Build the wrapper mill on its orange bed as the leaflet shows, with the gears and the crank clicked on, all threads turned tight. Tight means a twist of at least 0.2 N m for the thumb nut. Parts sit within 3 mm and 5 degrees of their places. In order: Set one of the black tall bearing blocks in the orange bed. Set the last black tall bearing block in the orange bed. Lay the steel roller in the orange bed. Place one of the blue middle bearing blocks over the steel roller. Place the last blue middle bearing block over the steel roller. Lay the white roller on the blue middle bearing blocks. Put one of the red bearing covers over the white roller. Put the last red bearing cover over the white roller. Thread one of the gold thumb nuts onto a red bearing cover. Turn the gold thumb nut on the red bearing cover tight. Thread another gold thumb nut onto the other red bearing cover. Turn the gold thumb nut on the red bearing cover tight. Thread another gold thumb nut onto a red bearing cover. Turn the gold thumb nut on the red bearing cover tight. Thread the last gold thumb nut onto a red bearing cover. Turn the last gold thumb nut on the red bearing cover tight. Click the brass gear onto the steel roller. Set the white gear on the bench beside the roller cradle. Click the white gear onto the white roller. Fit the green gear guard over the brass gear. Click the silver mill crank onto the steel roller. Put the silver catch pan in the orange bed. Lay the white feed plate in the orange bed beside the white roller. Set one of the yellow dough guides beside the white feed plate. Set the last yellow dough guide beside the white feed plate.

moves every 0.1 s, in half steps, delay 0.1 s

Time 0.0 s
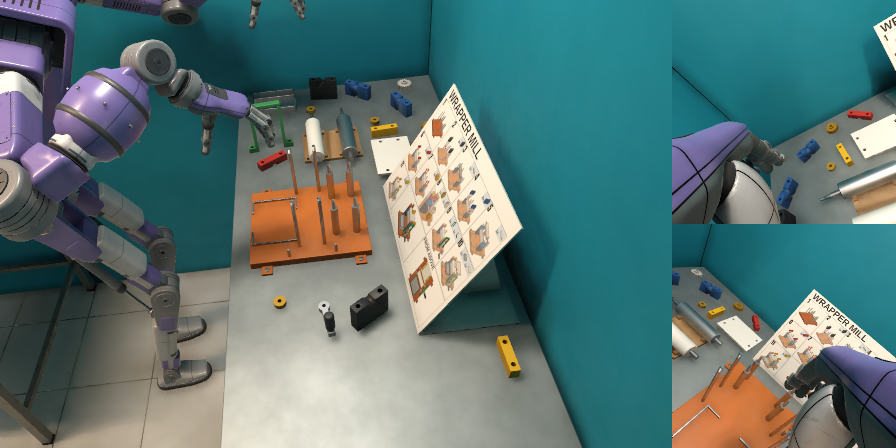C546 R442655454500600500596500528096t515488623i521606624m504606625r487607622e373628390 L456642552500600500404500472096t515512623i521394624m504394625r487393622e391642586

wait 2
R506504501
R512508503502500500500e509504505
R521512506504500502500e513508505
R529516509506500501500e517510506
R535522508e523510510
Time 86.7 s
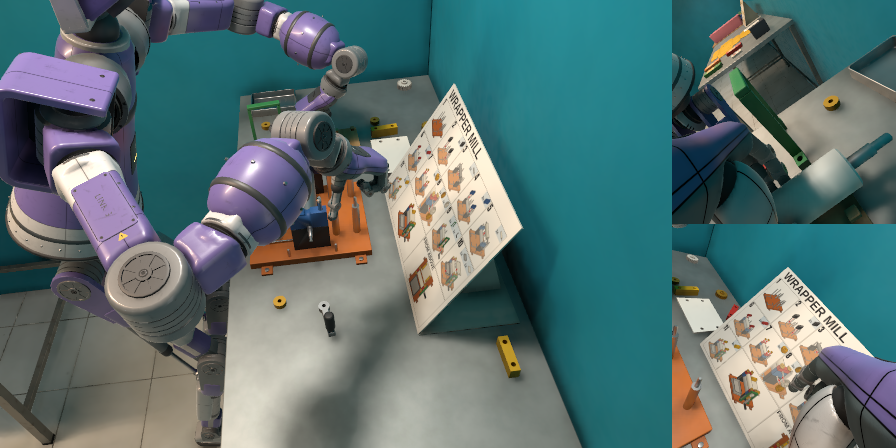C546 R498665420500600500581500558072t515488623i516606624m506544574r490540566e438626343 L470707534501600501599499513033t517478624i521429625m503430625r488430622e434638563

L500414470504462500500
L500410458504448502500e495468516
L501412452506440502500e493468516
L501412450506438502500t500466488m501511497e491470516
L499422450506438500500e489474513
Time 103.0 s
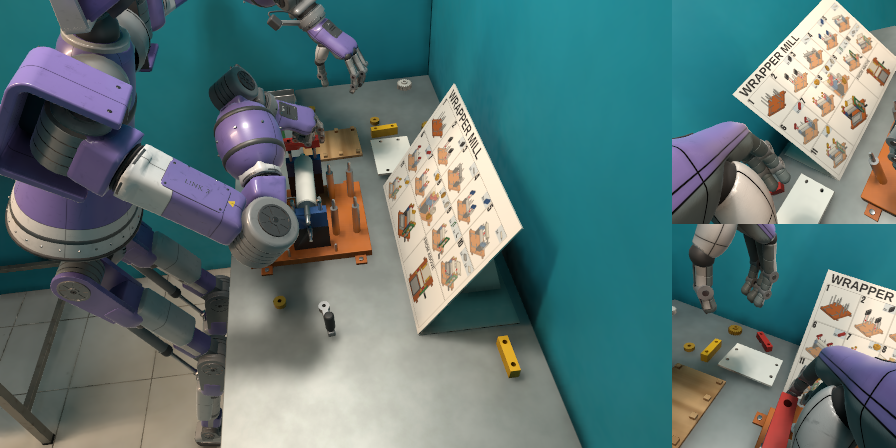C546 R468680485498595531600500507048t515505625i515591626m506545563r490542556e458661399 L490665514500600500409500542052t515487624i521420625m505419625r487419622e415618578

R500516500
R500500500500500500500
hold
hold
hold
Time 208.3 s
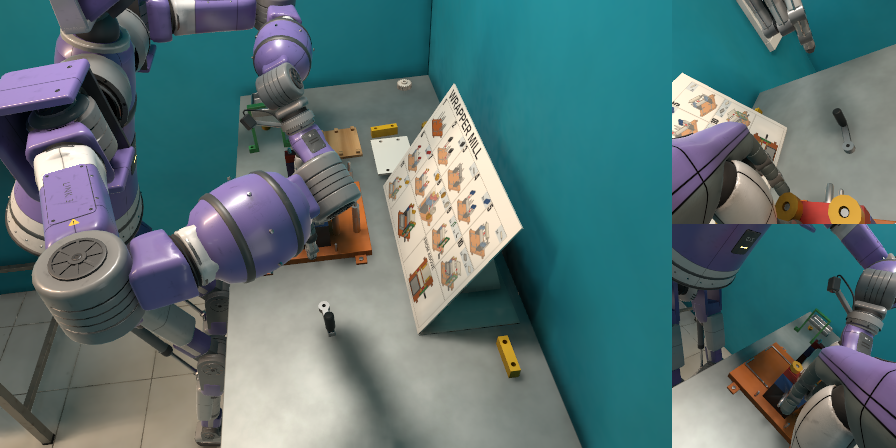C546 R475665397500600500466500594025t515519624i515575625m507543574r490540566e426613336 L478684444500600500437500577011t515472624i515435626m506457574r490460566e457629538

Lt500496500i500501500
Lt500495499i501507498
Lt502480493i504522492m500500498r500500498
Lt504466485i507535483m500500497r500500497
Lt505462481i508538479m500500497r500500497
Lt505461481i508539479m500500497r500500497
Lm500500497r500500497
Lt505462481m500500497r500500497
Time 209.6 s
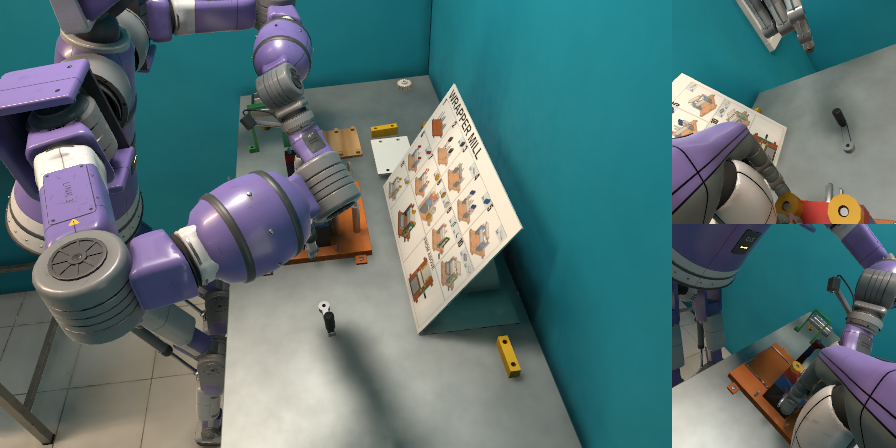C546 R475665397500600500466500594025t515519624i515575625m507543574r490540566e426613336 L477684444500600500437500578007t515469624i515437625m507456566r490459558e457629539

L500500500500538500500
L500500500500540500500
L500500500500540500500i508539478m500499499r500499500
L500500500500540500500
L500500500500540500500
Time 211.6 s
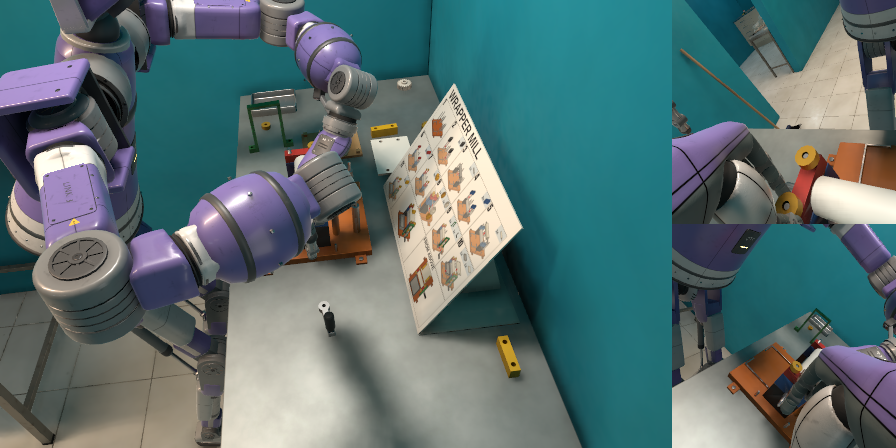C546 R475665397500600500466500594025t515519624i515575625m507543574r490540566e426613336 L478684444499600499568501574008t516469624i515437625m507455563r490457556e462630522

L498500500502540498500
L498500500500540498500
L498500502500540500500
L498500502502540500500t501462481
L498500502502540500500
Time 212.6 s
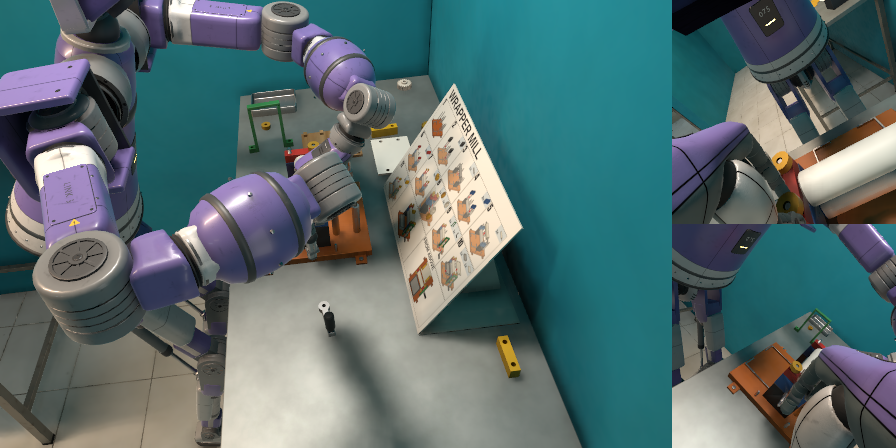C546 R475665397500600500466500594025t515519624i515575625m507543574r490540566e426613336 L478684444499600500598501520008t518469624i515437625m507455563r490457556e465628505

L498500504500514498500
L500500504502514498500
L500500500500498500500t498462481i508539478
hold
hold
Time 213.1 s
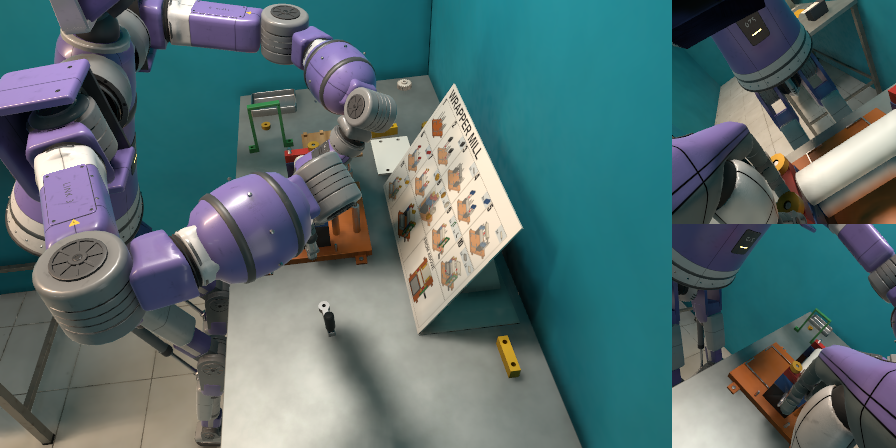C546 R475665397500600500466500594025t515519624i515575625m507543574r490540566e426613336 L478684443499600499599501515008t519469624i515437625m507455563r490457556e465628505

hold
hold
hold
L498500500500516500500
L498500500500530500500t497462481
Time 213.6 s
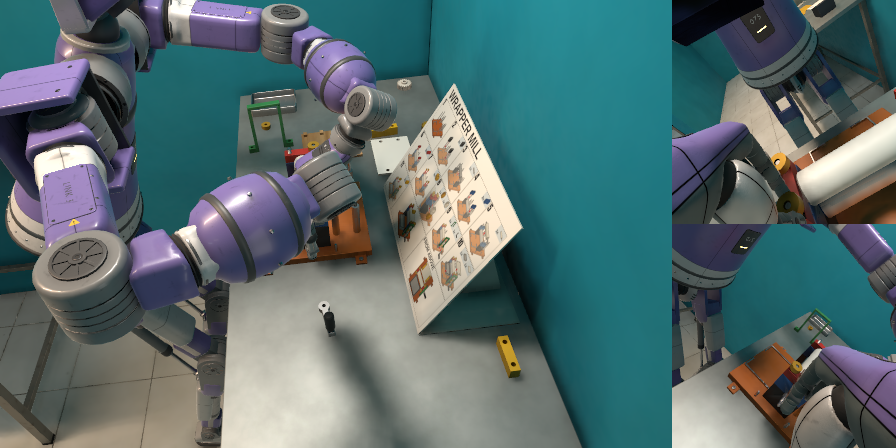C546 R475665397500600500466500594025t515519624i515575625m507543574r490540566e426613336 L478684444499600499599501515008t519469624i515437625m507455563r490457556e465628505

L498500500500536500500
L498500500502536500500
L498500500502524500500
hold
L500500502t494462481
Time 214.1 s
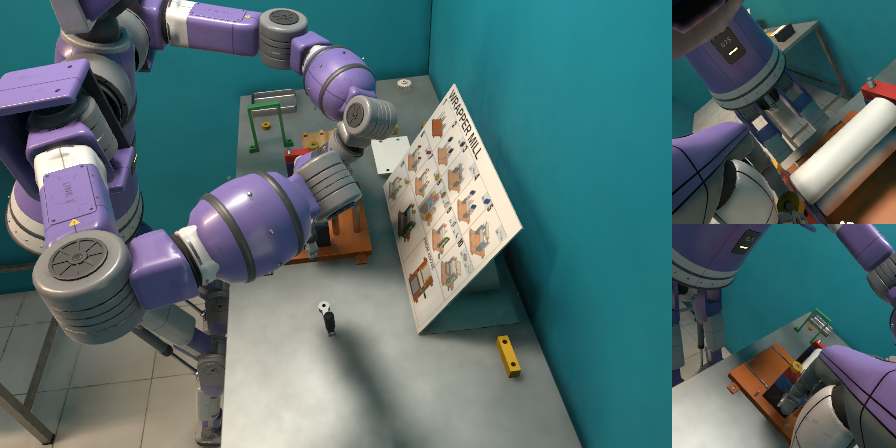C546 R475665397500600500466500594025t515519624i515575625m507543574r490540566e426613336 L477684443498600500600502490008t520469624i515437625m507455563r490457556e465628498

hold
L500500502500504500500
L500500502500512498500
L500500502500518498500
L500500502500516500500t493463481i508540477
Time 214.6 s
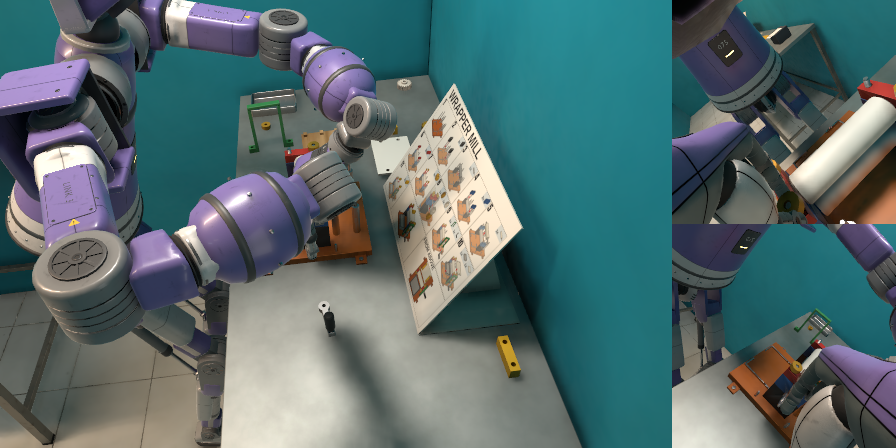C546 R475665397500600500466500594025t515519624i515575625m507543574r490540566e426613336 L478684443499600499599501485008t520469624i515437625m507455563r490457556e465628497

hold
hold
L500498500t497472488i506532485
Lt497490497i502512497
L500496502t500501500i500499500
L500496502t499501500i500499500
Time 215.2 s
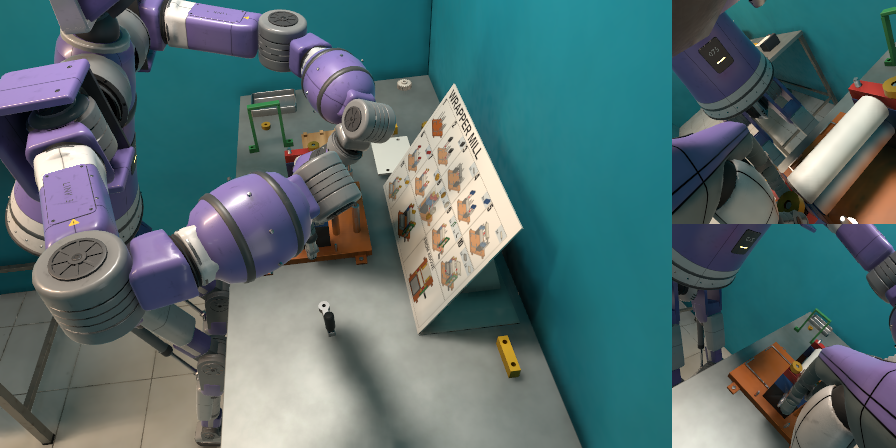C546 R475665397500600500466500594025t515519624i515575625m507543574r490540566e426613336 L477684444499600499598501481010t521470624i515436626m507455563r490457556e464628496

L500494502t499501500i500499500
L500494500t499502500i500499500e502488500
Lt499506500i500495500m500500502r500501501
L500498498t497508500i500491499r500501505
Lt496506500i500494499m500502507r500503507
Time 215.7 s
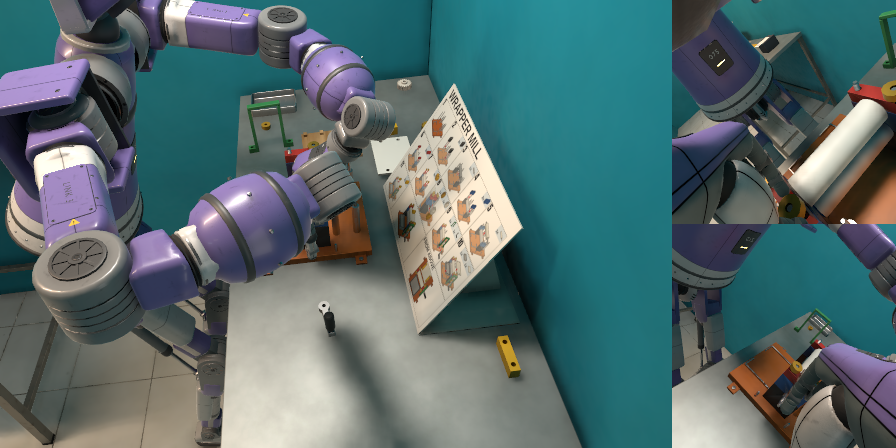C546 R475665397500600500466500594025t515519624i515575625m507543574r490540566e426613336 L477683444499600499598501480017t520475624i515431626m507455564r490457557e465626496

Lt496502500i500498500m500502508r500502507
L500496500t498503500i500498500m500501507r500501505
L500482502m499499504
L500464506i500498500m499499502
L496454530r500500501e506470536
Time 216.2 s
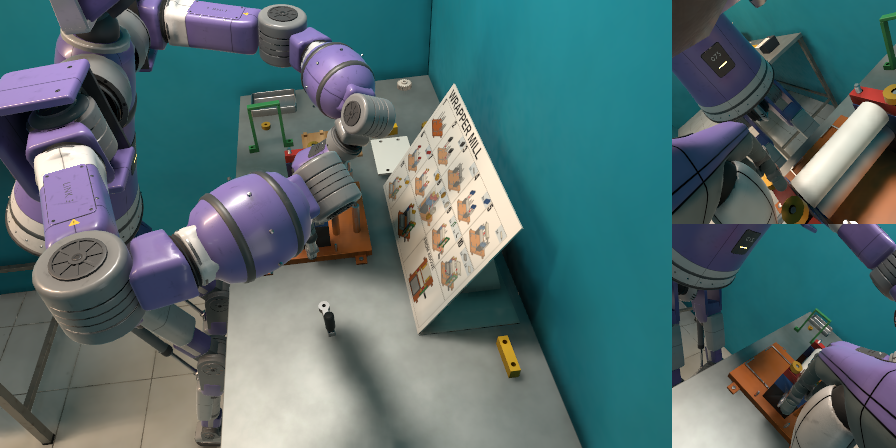C546 R475665397500600500466500594025t515519624i515575625m507543574r490540566e426613336 L478680444499600499598501480025t516481624i515425625m506457573r490460565e465625496

L495456556m500500501e507458562
L493470586e503464586
L493482598e495480598
L493490590e489480590
L495494564e491474558
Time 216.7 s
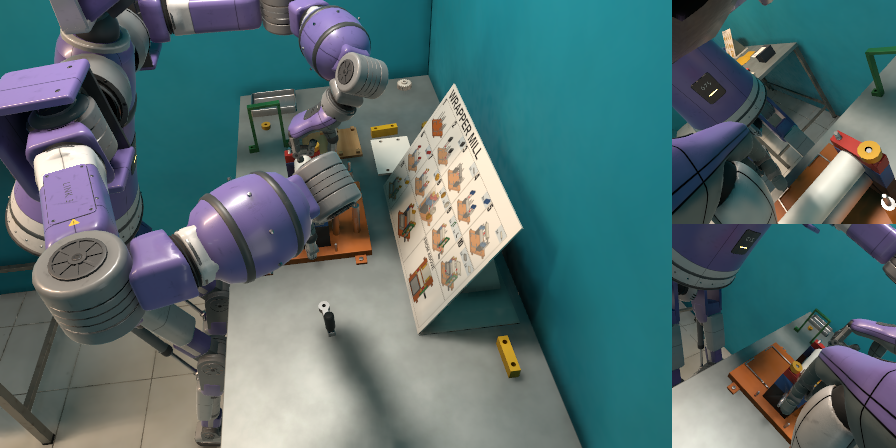C546 R475665397500600500466500594025t515519624i515575625m507543574r490540566e426613336 L476672464499600499598501480026t516482624i515425625m506457574r490460566e465616518

L496496536e494480532
hold
Lt499500500
hold
L500500500 B500500501
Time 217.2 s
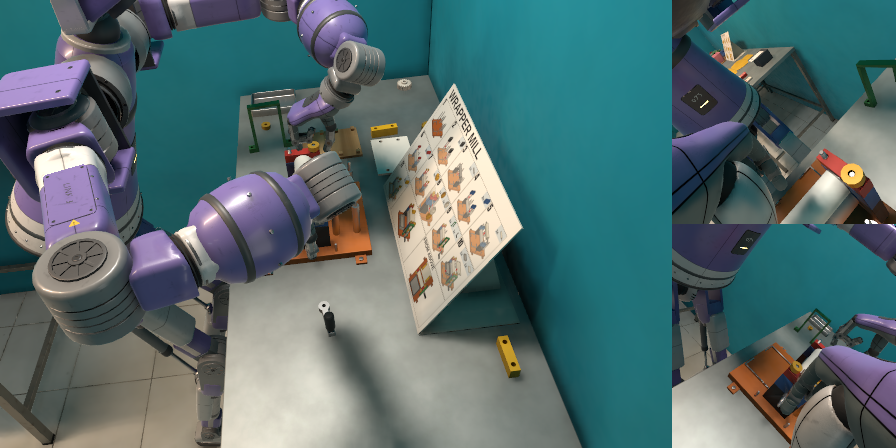C546 R475665397500600500466500594025t515519624i515575625m507543574r490540566e426614336 L475671468499600499598501480026t515482624i515425625m506457574r490460566e464614522

B496501509
B490502525
B483503542
B477504557
B474504565
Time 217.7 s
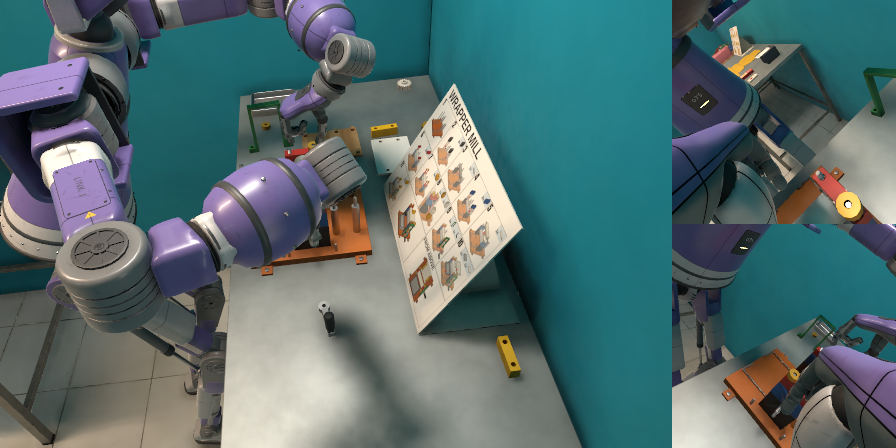C546 R475665406500600500458500591025t515519624i515575625m507543574r490540566e430614340 L469671477499600499599501489026t515482624i515425625m506457574r490460566e456614527

B473504568
B474504566
B477504558
B482503545
B489502529
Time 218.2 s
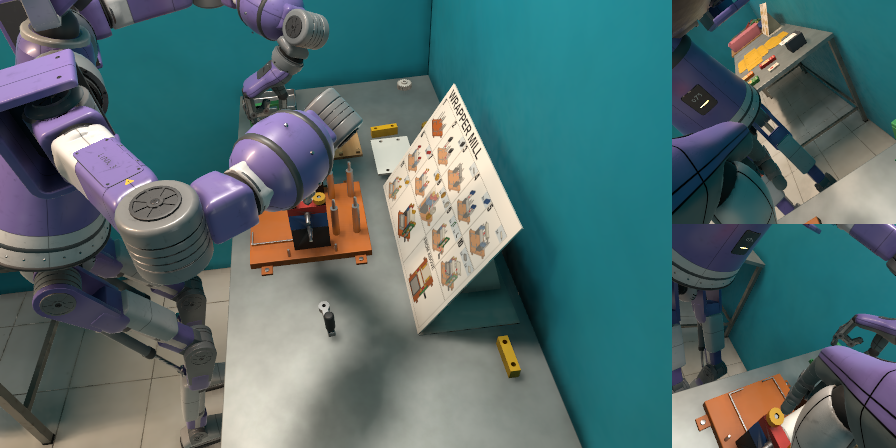C546 R470665430500600500438500579025t515519624i515575625m507543574r490540566e442614355 L448671498499600499599501512026t515482624i515425625m506457574r490460566e424614544

hold
hold
hold
hold
hold
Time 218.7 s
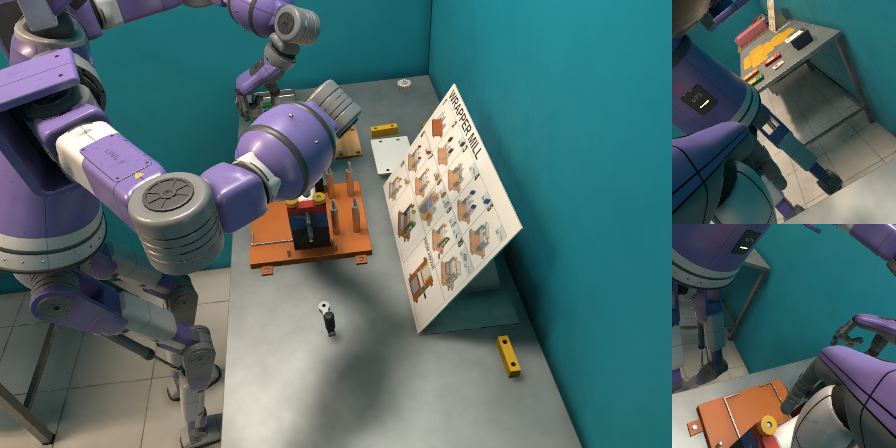C546 R469665433500600500436500577025t515519624i515575625m507543574r490540566e444614359 L445671500499600499599501515026t515482624i515425625m506457574r490460566e416614546

hold
hold
L500500500500498500500t500501500i500499500
L499496506500486500500t500507500i500494500
L497492516500474500500i500494500
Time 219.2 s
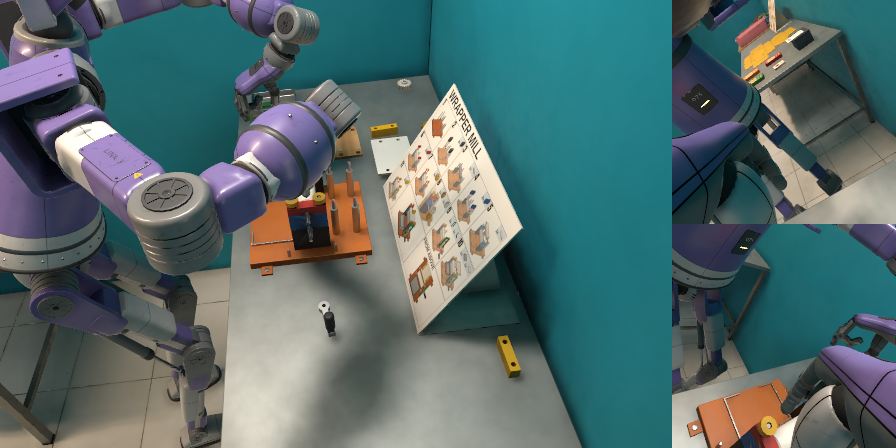C546 R469665433500600500436500577025t515519624i515575625m507543574r490540566e444614359 L445671500499600499598501519029t515483624i515423625m506457574r490460566e416614547

L492492549500464500500
L487496581500458500500e445494568
L484498608500456500500e430494577
L482498618502458501500e426496571
L482500623502460501500e426500562
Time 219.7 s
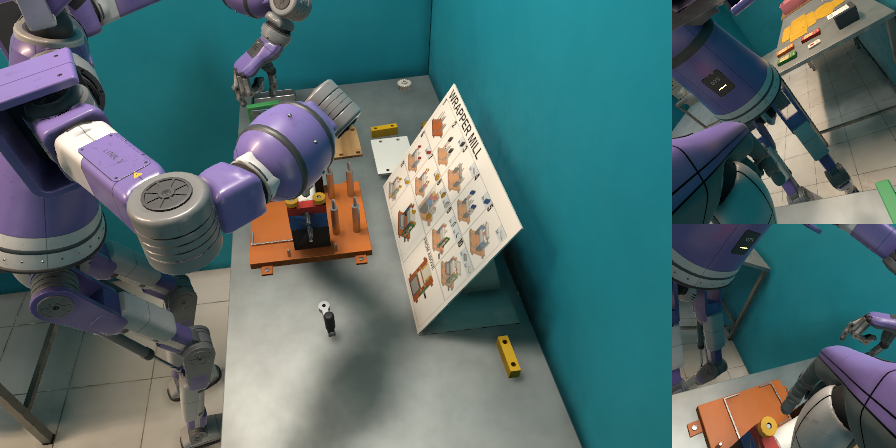C546 R469665433500600500436500577025t515519624i515575625m507543574r490540566e444614359 L442670519499600499587501549036t515488624i515419625m506457574r490460566e405613560

L483500621500460500500e430500553
L482506618500460500500e431502544
L483516610502462501500e442508534
L486528594503466499500e455512524
L488548575502470501500e467520516
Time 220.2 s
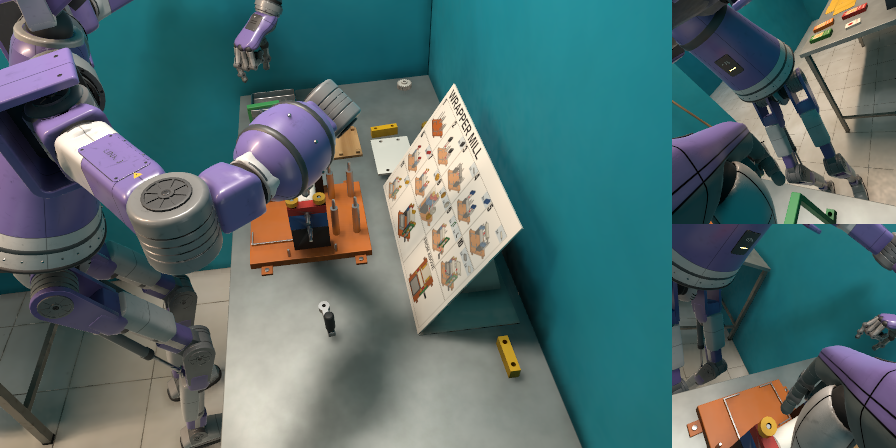C546 R469665433500600500436500577025t515519624i515575625m507543574r490540566e444614359 L438672549500600499565501576036t515488624i515419625m506457574r490460566e387614573

L492570555502474501500e479528508
L495588537502478501500
L498602521501482498500
L499608508501484498500
L500594500501488498500
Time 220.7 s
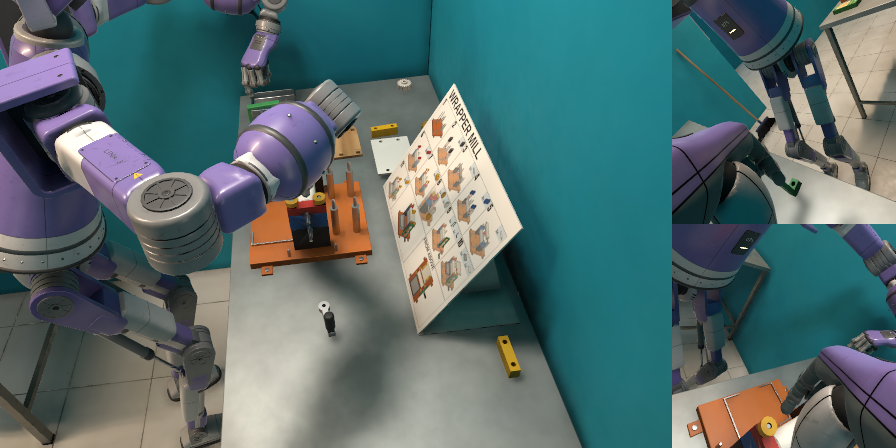C546 R469665433500600500436500577025t515519624i515575625m507543574r490540566e444614359 L436693560500600499547501588036t515488624i515419625m506457574r490460566e383623575

L501568498501492498500e508528491
L501538498e507510494
hold
hold
hold
